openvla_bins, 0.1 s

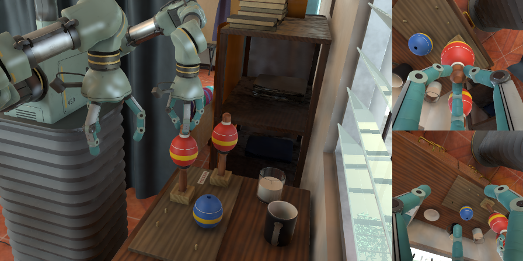R -182 12 721, -5 90 44, 30 -41 86, 96, tips 0 -56 146, 48 28 146, -49 28 147. L -31 -11 959, -5 90 43, -90 -23 37, 21, tips 0 19 146, 16 -9 146, -15 -9 146. Base. Camera 1570, 5 -90 -44

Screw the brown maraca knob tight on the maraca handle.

128 128 128 128 128 128 173 128 128 128 128 128 128 128 128 128 128 128 128 128 136 132 10 128 128 128 128 128 128 128 128 128 128 128 128
